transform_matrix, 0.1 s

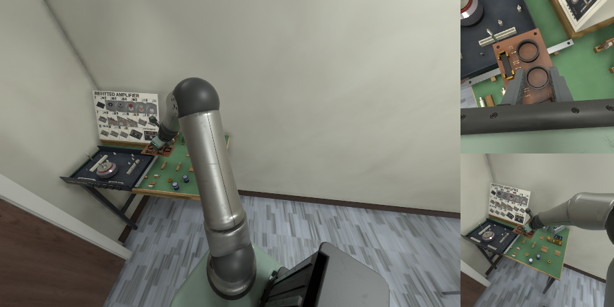R 647 -172 149, 63 13 -76, 19 -98 0, 34. Camera -19 85 688, 43 -57 -70, -80 -60 0
matrix: 0.751 0.193 0.631 0.647 0.145 -0.981 0.128 -0.172 0.644 -0.005 -0.765 0.149; gripper: 0.034

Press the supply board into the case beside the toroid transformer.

matrix: 0.752 0.185 0.633 0.696 0.138 -0.983 0.122 -0.147 0.645 -0.004 -0.764 0.148; gripper: 0.000
